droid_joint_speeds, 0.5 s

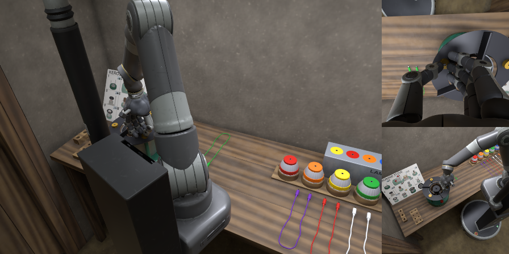R joints -59 24 11 113 -19 50 -41, 237 464 1032, 0 3 -100, -19 98 3, 7, tips 0 -17 176, 30 15 178, 0 13 178, -30 15 178. Torso joints 836. Base. Camera -282 -444 1764, 53 61 -58, 71 -70 -8

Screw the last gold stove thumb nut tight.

[-0.40, -0.01, -0.46, 0.00, 0.23, -0.01, 1.79, 0.92, 0.000, 0.000, 0.000, 0.000, 0.000, 0.000, 0.000, 0.005, 0.001, 0.000, 0.000, 0.000, 0.000, 0.000, 0.000, 0.000]
